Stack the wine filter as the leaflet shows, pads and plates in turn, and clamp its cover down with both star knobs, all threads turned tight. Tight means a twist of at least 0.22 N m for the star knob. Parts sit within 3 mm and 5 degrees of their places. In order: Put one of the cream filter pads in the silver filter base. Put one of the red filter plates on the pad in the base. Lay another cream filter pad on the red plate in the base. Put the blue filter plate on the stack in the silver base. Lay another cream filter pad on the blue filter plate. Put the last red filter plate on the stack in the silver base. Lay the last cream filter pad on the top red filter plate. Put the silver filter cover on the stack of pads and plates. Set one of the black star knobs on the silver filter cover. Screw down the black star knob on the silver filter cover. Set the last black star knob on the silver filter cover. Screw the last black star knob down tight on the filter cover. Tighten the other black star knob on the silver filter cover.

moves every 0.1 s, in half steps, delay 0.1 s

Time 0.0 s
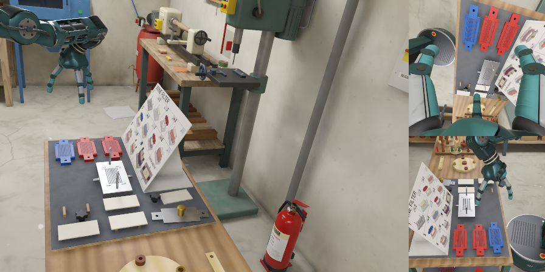C526 R397616538500600500600500509148t500416653i573542653m427542653e380553484

hold
B502500505
B507500518
B514500536
R500502503 B521501553
B526501564
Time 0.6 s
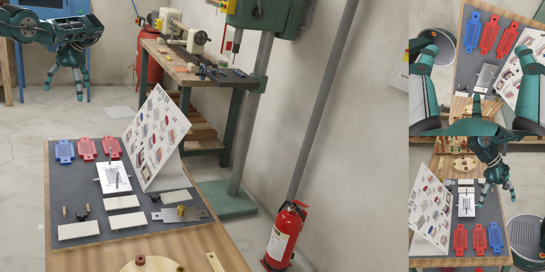C526 R392616543500600500599500515148t500416653i573542653m427542653e379553487

B528502570
R500500503 B528502569
B526502565
R496498498 B521501552
B515501537
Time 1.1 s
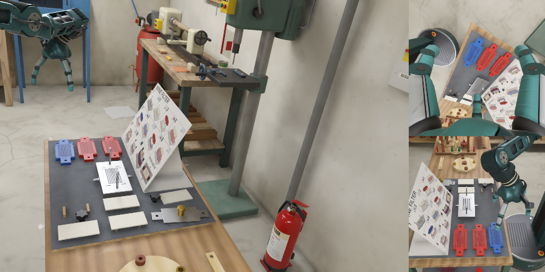C526 R373616561500600500592500538148t500416653i573542653m427542653e373552503

R500500497 B508500519
R502498496
hold
R501498497
hold
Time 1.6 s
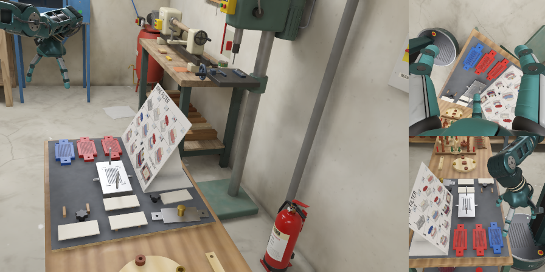C526 R368616564500600500590500543148t500416653i573542653m427542653e371553507

hold
R518522495501492497500t500501500i499500500m501500500
R539544486503484493500t500507500i494497500m506497500
R562566474506474488500t500512500i490494500m510494500
R577580467507468485500t500511500i490494500m510494500
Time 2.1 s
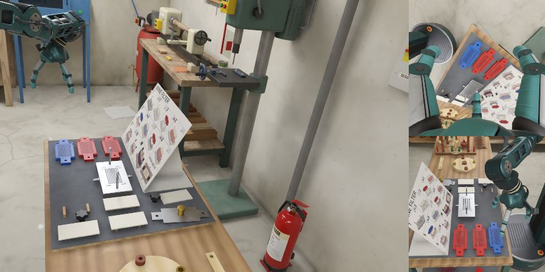C526 R374622562503600501587497549142t500421653i569540653m431540653e372554507

R586588460506464484500t500508500i491495500m509495500
R590588458506460484500t500505500i491495500m509495500
R591586452507458483500t500505500i491495500m509495500
R589582446507458483500t500506500i491495500m509495500
R586576438507458483500t500507500i491495500m509495500
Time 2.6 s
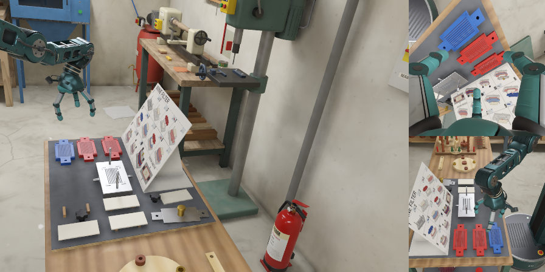C526 R396644552515598511564482575110t500434653i554531653m446531653e378570498

R585570429506456484500t500508500i496498500m503498500
R581562417504456485500t500508500i496498500m504498500
R576552406504456485500t500498500i499499500m501499500
R568538395503456486500t500505499i486492498m514492498
R559524384501458487500t500500499i499499500m501499500
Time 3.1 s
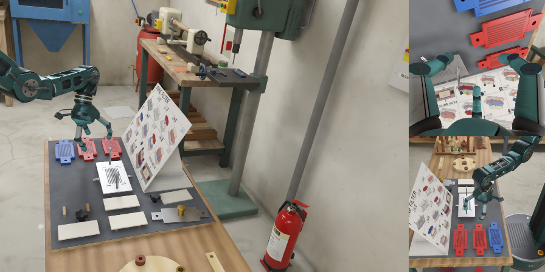C526 R417660531521595523528472592094t500441653i546527653m453527653e380593479

R547508378498460489500t500505500i502501500m498501500
R536498373496464491500
R528488371493466493500
R522484370491468494500
R516482372488470496500
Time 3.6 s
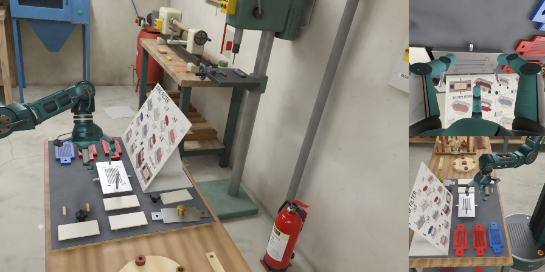C526 R428661499519594527494474596089t500447653i545526653m454526653e375609453

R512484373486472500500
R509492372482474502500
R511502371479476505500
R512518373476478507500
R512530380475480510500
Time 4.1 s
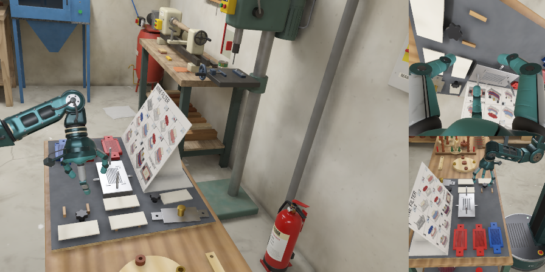C526 R431659465512598517472487595089t500447653i546526653m454526653e367614436

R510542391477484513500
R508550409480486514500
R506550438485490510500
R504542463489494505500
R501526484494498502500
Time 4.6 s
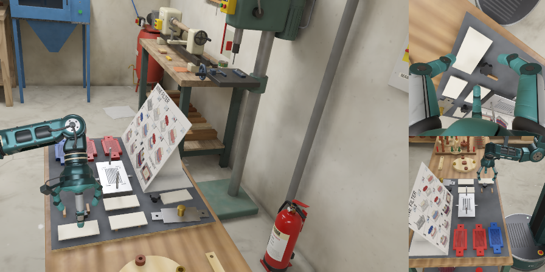C526 R432670442501600502461499592089t500447653i546526653m454526653e365615431

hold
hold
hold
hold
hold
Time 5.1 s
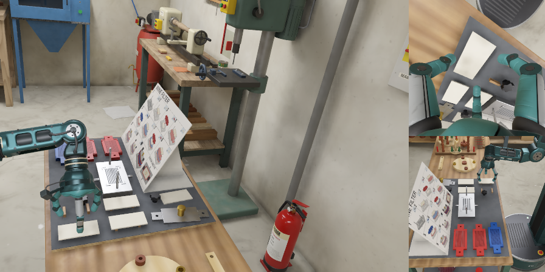C526 R432672441500600500460500592089t500447653i546526653m454526653e365615431

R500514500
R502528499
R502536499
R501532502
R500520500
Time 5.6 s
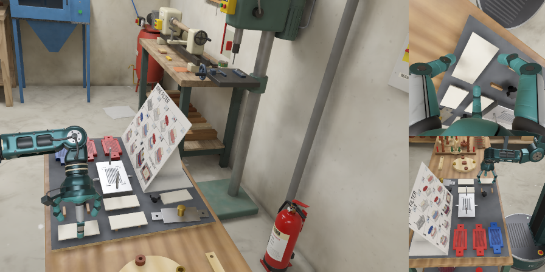C526 R433678441500600500460500592089t500447653i546526653m454526653e365615431

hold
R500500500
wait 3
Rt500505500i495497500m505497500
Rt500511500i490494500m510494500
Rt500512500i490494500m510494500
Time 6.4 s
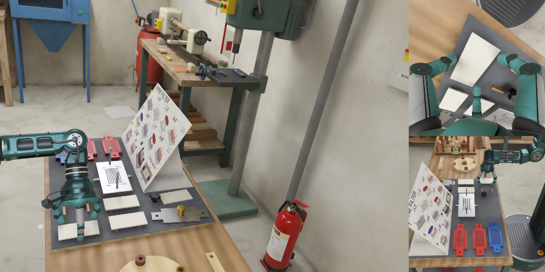C526 R433679441500600500460500592084t500450653i543525653m457525653e365615431

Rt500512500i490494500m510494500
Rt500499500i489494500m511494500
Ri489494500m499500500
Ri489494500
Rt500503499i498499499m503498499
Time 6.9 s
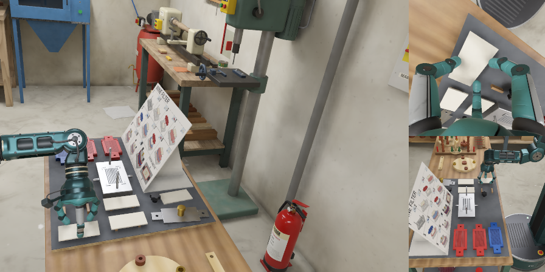C526 R433679441500600500460500592060t500456653i529517653m467519653e365615431

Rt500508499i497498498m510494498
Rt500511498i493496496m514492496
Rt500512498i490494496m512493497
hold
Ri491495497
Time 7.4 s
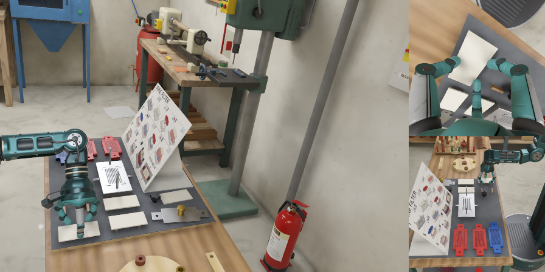C526 R433679441500600500460500592054t500456653i527515652m473515651e365615431

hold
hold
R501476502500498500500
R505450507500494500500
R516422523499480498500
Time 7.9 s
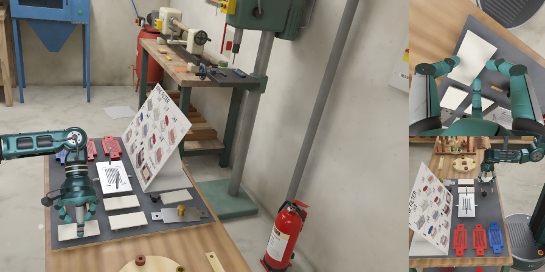C526 R433676441500600500459500591052t500455653i525514651m475514651e365615431

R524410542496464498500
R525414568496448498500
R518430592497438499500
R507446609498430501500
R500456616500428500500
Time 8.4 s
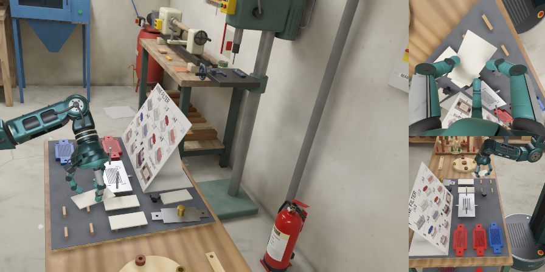C526 R438656457502600498427503568052t500455653i525514651m475514651e368614435

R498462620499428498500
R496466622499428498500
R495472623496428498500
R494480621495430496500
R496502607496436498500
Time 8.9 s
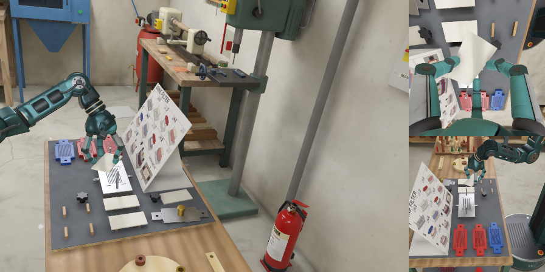C526 R437647488505600496401506510052t500455653i525514651m475514651e372612445

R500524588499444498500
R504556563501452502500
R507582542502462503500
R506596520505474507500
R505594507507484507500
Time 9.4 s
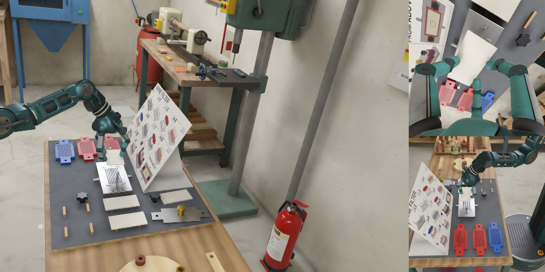C526 R437659506506600497406505467052t500455653i525514651m475514651e375609452

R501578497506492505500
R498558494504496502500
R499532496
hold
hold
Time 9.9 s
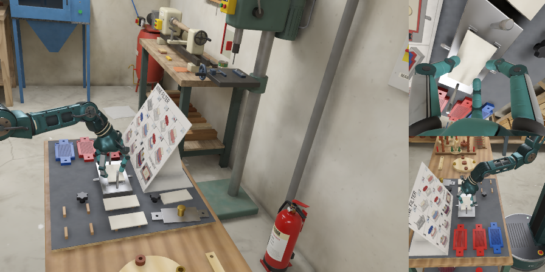C526 R437674506503600501408503461052t500455653i525514651m475514651e375609450

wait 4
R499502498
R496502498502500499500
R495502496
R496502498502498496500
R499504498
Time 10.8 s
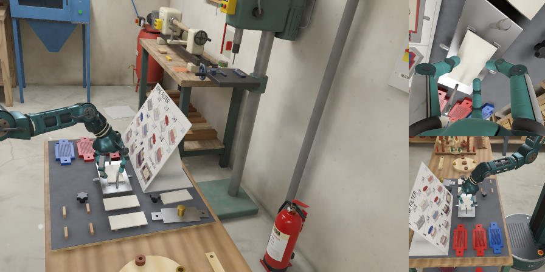C526 R437675506503600501408504461052t500455653i525514651m475514651e375610449

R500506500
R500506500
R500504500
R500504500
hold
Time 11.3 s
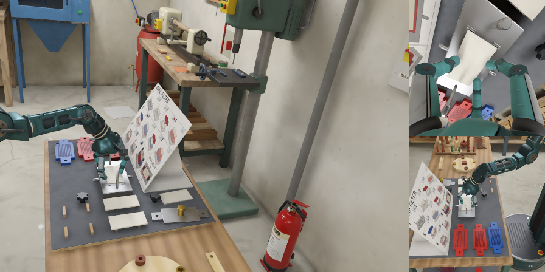C526 R437676506505600502408505460052t500455653i525514651m475514651e374610449

hold
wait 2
Rt500511497i496498498m503498498
Rt500502499i508504501m492505501
Rt500491500i521512502m479512502
Rt500487500i524514501m476514501
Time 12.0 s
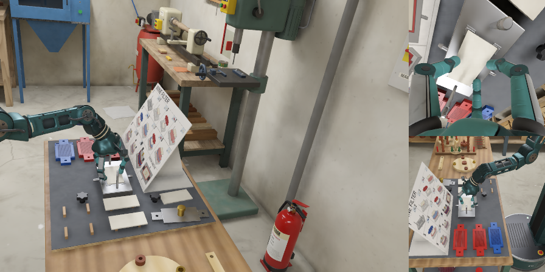C526 R437676506505600502408505460053t500455653i526515651m474515651e374610449

hold
Ri512507499m488507499
R500500500i504502500m496502500
hold
R498486501
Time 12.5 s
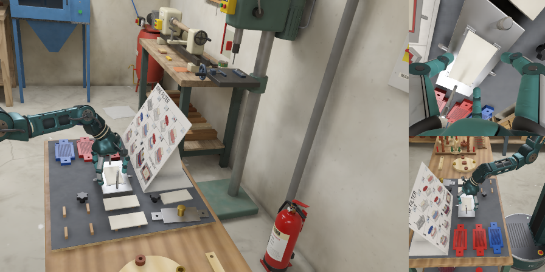C526 R437676506505600502408505460100t500443653i551529652m449529652e374610449

R499464506
R493444525
R482434551
R468434578
R457442596499500503500
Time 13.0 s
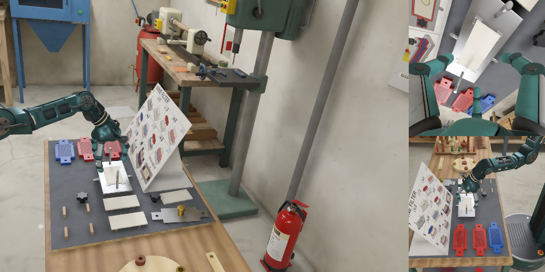C526 R434665512505600502408506460100t500443653i550529653m449529653e374609451

R442456603
R431470604498500504500
R420480599498500504500
R414484593498500504500
R414488583498500504500
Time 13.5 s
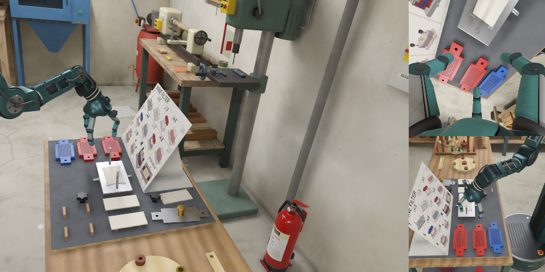C526 R420656536503600501408503460100t500443653i550529653m449529653e374602468

R420490574
R434492560499500503500
R449494545
R468496527501500502500
R485498510501500502500
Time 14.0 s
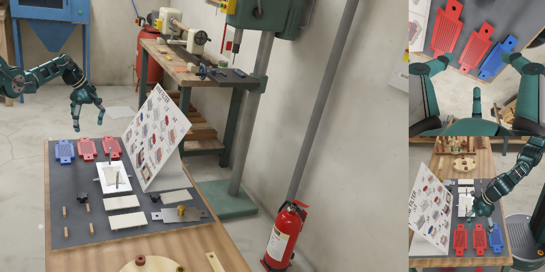C526 R400654554501600499408500460100t500443653i550529653m449529653e368593483

hold
R502500499
hold
hold
R500504500
R500516500e499518498
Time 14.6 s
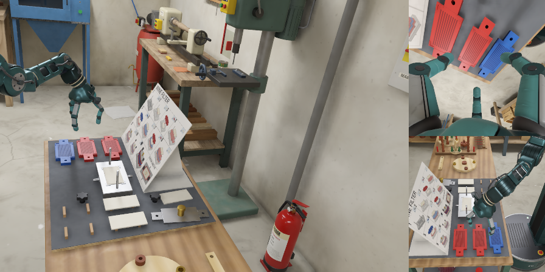C526 R399653555500600500408500461100t500443653i550529653m449529653e367592484

R500532500e499536498
R499548498e499548498
R500556500e500546500
R500556500e500546500
R501550502e500546500
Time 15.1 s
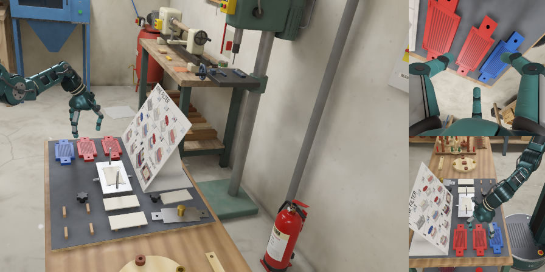C526 R399663555500600500408500461100t500443653i550529653m449529653e367600484

R500544500e500546500
R502540499e499546498
R500532500e501546497
R500518500e499532498
Re499512498
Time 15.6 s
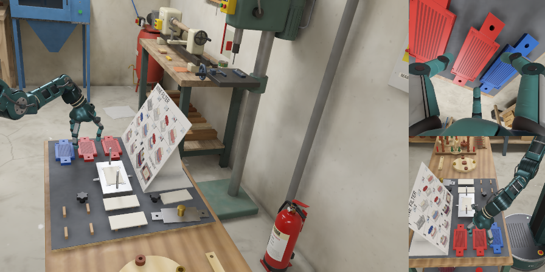C526 R399674555500600500408500461100t500443653i550529653m449529653e367612484

hold
hold
hold
hold
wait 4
R500516500
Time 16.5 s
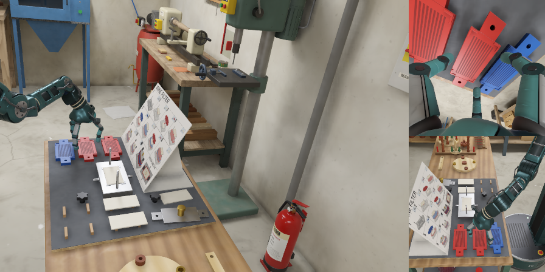C526 R399674555500600500408500461100t500443653i550529653m449529653e367614484

R499532498
R499538498
R500534500
R500520500
R500508500
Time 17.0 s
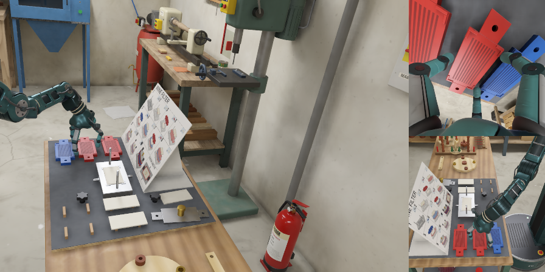C526 R399681555500600500408500461099t500443653i550529653m450529653e368613484

Rm501500500
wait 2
Rt500506500i495497500m505497500
Rt500511500i490494500m509495500
Rt500501500i490494500m501500500
Rt500498500i490494500m499501500
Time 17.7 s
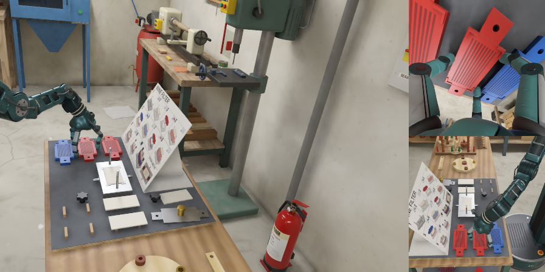C526 R399682555500600500408500461094t500445653i547527653m452528653e368613485

Rt500503500i498499500m504498500
Rt500512499i494496499m512493499
Rt500517498i489493498m518490498
Rt500517498i486491497
Ri488492498m513491498
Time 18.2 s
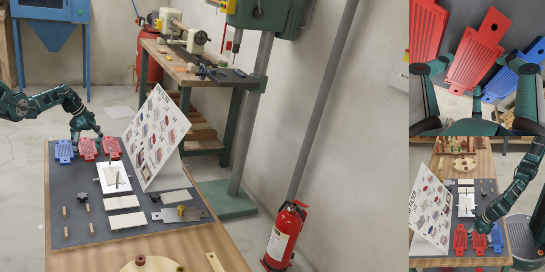C526 R399682555500600500408500461088t500443652i543525652m457525652e368613485

Rt500516499i489492498m511492498
Ri490492499m510492499
Ri491492499m510492499
Ri491491499m509491499
R502488499i491491498m509491498
R503466498i492490498m509490498
R511440488i492490498m508490498
R524416471499502498500i493489498m508490498
R538406452i493489498m507489498
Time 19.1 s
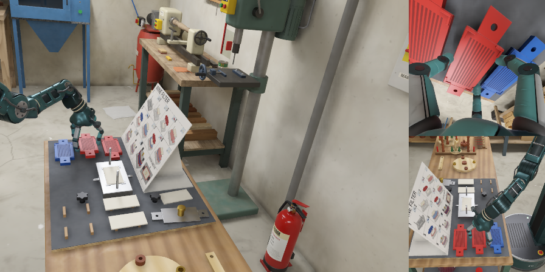C526 R400676554500600500408500461086t500443652i541524652m458524652e368614483

R546408439497502499500i494488498m507489498
R557416427i494488498m506489498
R562426421i494488499m506489499
R569440413i495488499m505489499
R572452411i495488499m505489499
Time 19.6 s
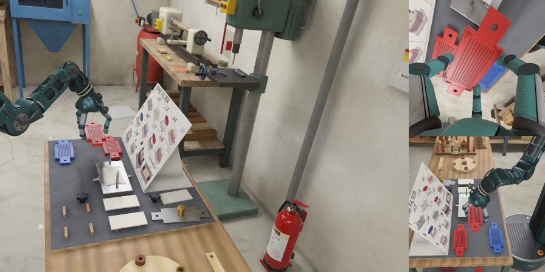C526 R410656540501600499408501462086t500443652i541524652m458524652e373620474

R576468406499500498500i495487499m505488499
R578484405498498497500i496487499m505488499
R570506408498498497500i496487499m504488499
R560524422i496488499m504488499
R542538442498500497500i496488499m504488499
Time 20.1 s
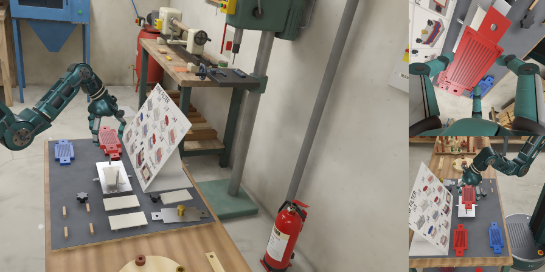C526 R431647515502600499408502461086t500443652i542524652m458524652e380624463

R527542465i496488499m504488499
R511534485i495488499m504488499
R504516495i495488499m504488499
Ri495488499m504488499
Ri495488499m504488499
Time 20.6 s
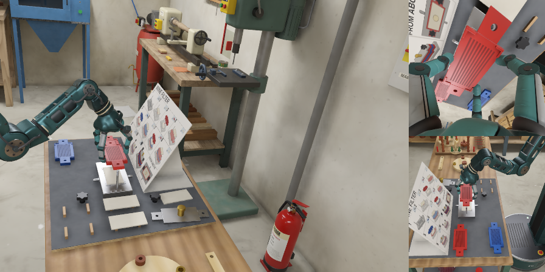C526 R437656506503600498408502461086t500443652i542524652m458524652e380627456

Ri495488499m504488499
Ri495488499m504488499
Ri495488499m504488499
Ri495488499m504488499
Ri495487499m504488499
Ri495487499m504488499
Ri495488499m504488499
R500502500i495488498m504488499
R499506498i495488498m504488499
R499512498i495488498m504488498
R499514498i496488499m504488499
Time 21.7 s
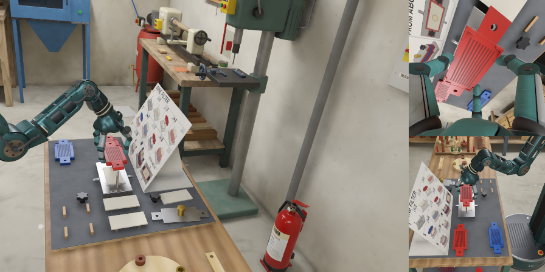C526 R437656506504600498408502461086t500443652i541524652m458524652e380628456

R500514500i496488499m504488499
R500514500i495488499m504488499
R500514500i495488499m504488499
R498516501i495488499m504488499
R498516501i495488499m504488499
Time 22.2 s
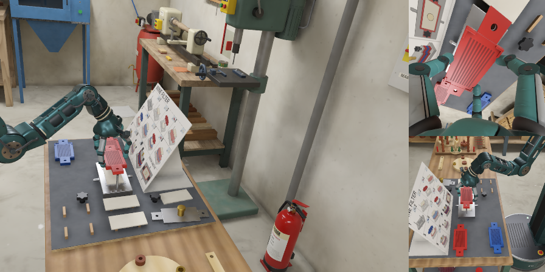C526 R437660506504600498408502461086t500443652i542524652m458524652e379628455

R497518499i495487499m504488499
R500522500502500503500i495487499m504488499
R502530499503500508500i495488499m504488499
R502538499503500508500i495488499m504488499
R502540499i495488499m504488499
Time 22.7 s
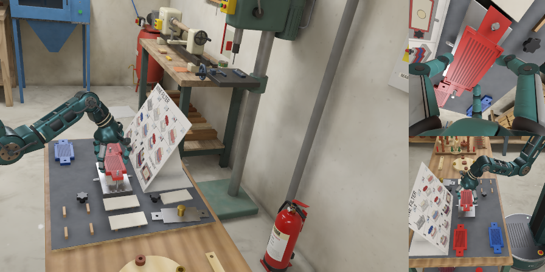C526 R437667506500600499408500461086t500443652i541524652m458524652e378629453

R502540499i495488499m504488499
R500534500i495488499m504488499
R499524498i495488498m504488499
R500512500i495488498m504488499
Ri495488499m504488499
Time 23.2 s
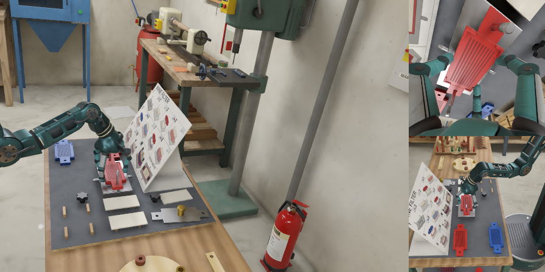C526 R437675506500600499408499461086t500443652i541524652m458524652e377630452

Ri496488499m504488499
Ri495488499m504488499
Ri495488499m504488499
Ri495488499m504488499
Ri495488499m504488499
Ri495488499m504488499
Rt500508500i497494500m502495500
Rt500501500i499500500m500500501
Rt500499500i501500500m499500500
Rt500499500i502501500m499501500
Rt500499500i502501500m498501500
Rt500498500i503502500m497502500
Rt500493500i512507500m489506500
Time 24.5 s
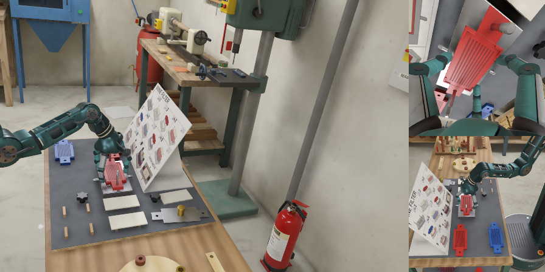C526 R437675506500600499408500461090t500440652i543525652m457525652e377630452

Rt500494500i510506500
Rt500498500m494504500
Rt500503500i502501500
R500486500t500504500
R501464497500504500500t500503500
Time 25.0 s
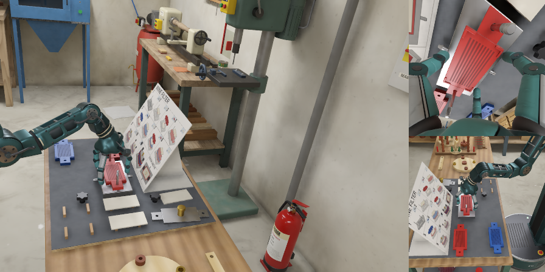C526 R437675506500600499408499461109t500435652i553531653m447531653e377630452

R508444490501516502500
R517434476499538503500
R525438463499558503500
R530452455498570501500
R532470451498574501500
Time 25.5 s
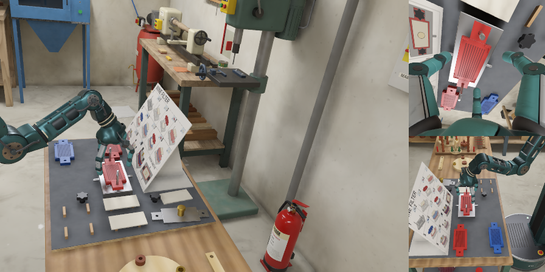C526 R440662501498600500401498484107t500438652i554531653m447531653e381628454

R532484451498576501500
R532494451497576499500
R532498451497576499500
R530506452497576499500
R530516452499576498500
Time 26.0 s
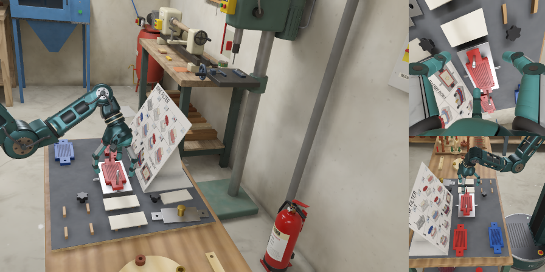C526 R448658489498600500413498549107t500438652i554531653m447531653e388624456

R527532455499570498500
R523546460499562498500
R516554467499548498500
R510550479499532498500
R503536491499516498500
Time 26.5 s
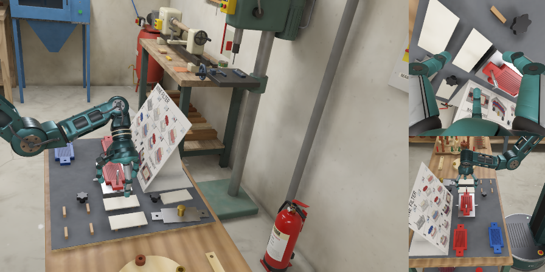C526 R455667478500600500454499589107t500438652i554531653m447531653e394621455

R501518497
hold
hold
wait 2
R500506500t500505500i496497500m505497500
R501512502t500511500i491495500m509495500
